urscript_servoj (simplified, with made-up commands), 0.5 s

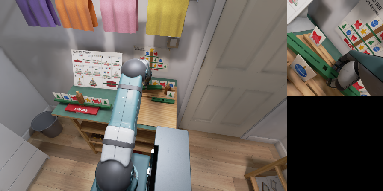R joints 90 56 78 10 -7, 69 -690 909, -8 2 -100, 10 -99 -3, 29, tips 15 25 124, 21 68 125, 4 69 125. Torso joints 699. Base. Head -80 47. Camera -46 94 1650, 12 -67 -73, -98 -17 0
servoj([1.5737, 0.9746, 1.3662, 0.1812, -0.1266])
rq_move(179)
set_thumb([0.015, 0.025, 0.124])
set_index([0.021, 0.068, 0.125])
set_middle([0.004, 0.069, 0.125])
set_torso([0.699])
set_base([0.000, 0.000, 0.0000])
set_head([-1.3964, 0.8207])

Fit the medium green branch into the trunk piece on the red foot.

servoj([1.6059, 0.6488, 1.6626, 0.2144, -0.1219])
rq_move(218)
set_thumb([0.017, 0.043, 0.119])
set_index([0.021, 0.057, 0.122])
set_middle([0.004, 0.064, 0.124])
